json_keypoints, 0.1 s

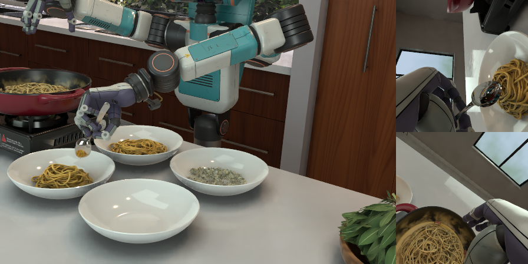R 559 -130 307, 0 0 -100, 99 -17 0, 93, tips 15 -10 122, 21 103 119, 4 105 123, -13 105 119, -28 101 98. L 724 169 129, 67 15 -73, -42 88 -21, 0, tips 18 -32 105, 20 -49 107, 6 -31 90, -9 -33 100, -18 -32 71. Camera 1413 920 490, -78 -53 -32, -58 81 5
{"right": {"points": [558.8, -130.2, 426.9, 503.0, -120.8, 306.9, 614.5, -139.7, 306.9], "thumb": [14.8, -9.7, 122.0], "index": [21.3, 103.4, 119.1], "middle": [3.9, 105.1, 122.9], "ring": [-12.5, 105.4, 119.5], "little": [-28.4, 101.5, 98.4]}, "left": {"points": [643.1, 151.1, 215.7, 719.4, 177.9, 126.5, 727.9, 160.2, 130.6], "thumb": [18.0, -31.9, 104.5], "index": [20.4, -49.3, 107.4], "middle": [6.2, -30.6, 89.9], "ring": [-8.8, -32.7, 100.3], "little": [-18.2, -32.0, 71.0]}}

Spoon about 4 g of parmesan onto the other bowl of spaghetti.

{"right": {"points": [558.2, -131.5, 426.3, 502.4, -121.9, 306.3, 613.9, -141.1, 306.2]}, "left": {"points": [637.0, 163.4, 219.8, 709.9, 187.9, 127.1, 718.4, 170.3, 131.2], "thumb": [17.4, -32.8, 103.7], "index": [21.0, -45.6, 105.8], "middle": [5.4, -34.1, 96.6], "ring": [-7.9, -29.1, 95.4], "little": [-18.2, -32.1, 71.1]}}
